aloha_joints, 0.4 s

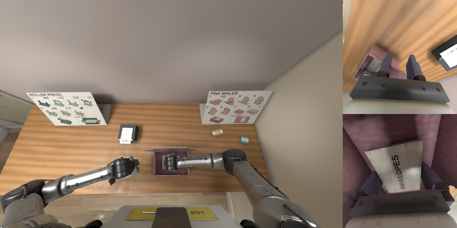R joints 27 16 -100 95 24 -76 3, 192 0 29, 0 0 -100, -100 -2 0, 93. L joints 6 55 -69 134 23 -82 15, 176 221 161, 0 0 -100, 86 51 0, 36. Torso joints 684. Base. Head 0 69. Camera 216 0 907, 36 0 -93, 0 -100 0
[0.105, 0.960, -1.207, 2.331, 0.400, -1.437, 0.258, 0.38, 0.464, 0.280, -1.741, 1.652, 0.426, -1.321, 0.049, 0.99, 0.684, 0.000, 0.000, 0.000, -0.002, 1.198]

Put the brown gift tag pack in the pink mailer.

[0.105, 0.960, -1.207, 2.330, 0.400, -1.437, 0.258, 0.38, 0.501, 0.322, -1.713, 1.847, 0.455, -1.470, 0.083, 1.00, 0.684, 0.000, 0.000, 0.000, -0.001, 1.198]
